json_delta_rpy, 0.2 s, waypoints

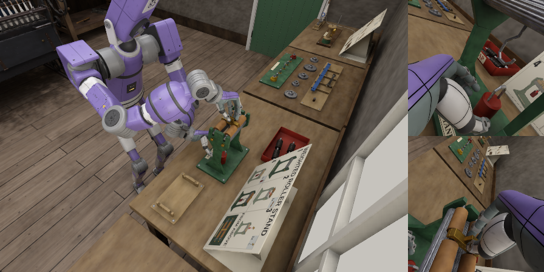R 583 112 261, 35 11 -93, -10 99 9, 4, tips 15 36 125, 22 54 126, 4 57 125, -12 49 122. L 566 85 57, 85 -2 -53, -3 -100 0, 48, tips 15 -16 124, 21 -78 126, 4 -79 125, -13 -79 122. Base. Camera 955 -413 835, -47 49 -73, 70 72 3

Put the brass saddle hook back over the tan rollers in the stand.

{"right": {"position": {"x": 0.2, "y": 0.1, "z": -3.4}, "grip": 0.00, "thumb": {"thumb_x": 1.5, "thumb_y": 9.1, "thumb_z": -2.7}, "index": {"index_x": -1.9, "index_y": -8.1, "index_z": -3.5}, "middle": {"middle_x": 0.1, "middle_y": -2.1, "middle_z": -1.1}}, "left": {"position": {"x": 17.3, "y": -0.9, "z": -2.5}, "rotation": {"roll": 0.0, "pitch": 0.0, "yaw": -0.1}, "thumb": {"thumb_x": 0.1, "thumb_y": -0.1, "thumb_z": 0.0}, "index": {"index_x": 0.0, "index_y": -0.3, "index_z": 0.0}, "middle": {"middle_x": 0.0, "middle_y": -0.3, "middle_z": 0.3}, "ring": {"ring_x": 0.0, "ring_y": 0.2, "ring_z": 0.0}}, "base": {"forward": 0.0, "left": 0.1, "turn_left": 0.0}}
